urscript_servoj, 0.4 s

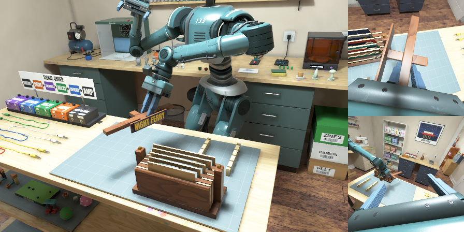R joints 55 37 -3 139 -99 83 -4, 375 -115 1302, 58 78 -23, 79 -46 41, 110. L joints 106 61 -115 119 -123 67 79, 505 287 1008, 55 13 -82, 21 -98 -1, 25. Torso joints 433. Base. Camera 788 1057 1402, -40 -79 -46, -88 48 -6
servoj([0.9558, 0.6392, -0.0527, 2.4189, -1.7334, 1.4492, -0.0673]) # right
rq_move(0) # right
servoj([1.8532, 1.0730, -2.0049, 2.0833, -2.1524, 1.1774, 1.3816]) # left
rq_move(196) # left
set_torso([0.433])
set_base([0.000, 0.000, 0.0000])

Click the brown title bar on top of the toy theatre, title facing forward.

servoj([0.9580, 0.6393, -0.0528, 2.4179, -1.7324, 1.4497, -0.0668]) # right
servoj([1.8336, 0.9958, -1.9947, 1.9440, -2.1269, 1.4192, 1.7601]) # left
rq_move(255) # left
set_base([0.000, 0.000, 0.0001])
